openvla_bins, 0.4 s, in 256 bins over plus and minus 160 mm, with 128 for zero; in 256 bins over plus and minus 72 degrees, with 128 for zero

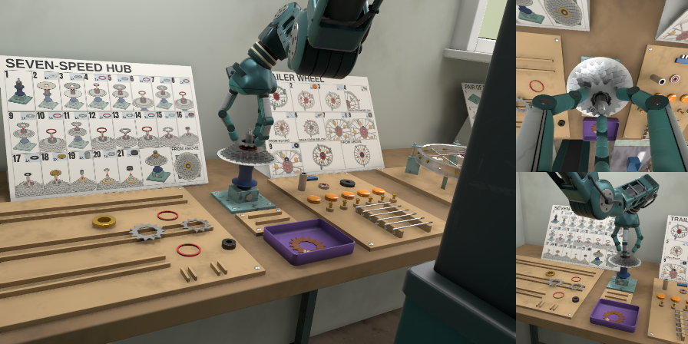R -17 -79 924, -7 94 34, 99 4 10, 50, tips 0 -32 152, 29 17 153, -29 17 152. Base. Camera 367, 11 -94 -32

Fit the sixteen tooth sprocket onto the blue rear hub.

127 133 130 126 127 131 60 128 128 128 128 128 128 128 128 128 128 128 128
